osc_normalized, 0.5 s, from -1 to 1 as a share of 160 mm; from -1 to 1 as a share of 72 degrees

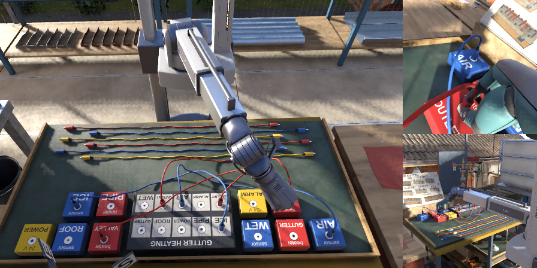R 764 278 72, -15 29 -95, 85 53 2, 0, tips 14 41 120, 17 62 122, 7 32 70, -8 29 64, -17 31 57. Base. Camera 1142 5 849, -64 4 -77, 6 100 0

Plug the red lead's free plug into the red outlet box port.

[-0.005, 0.003, -0.005, 0.004, -0.008, -0.163, 1.00, 0.000, 0.000, 0.000, 0.000, 0.000, 0.000, 0.000, 0.000, 0.000, 0.000, 0.000, 0.000, 0.000, 0.000, 0.000, 0.000, 0.000, 0.000]
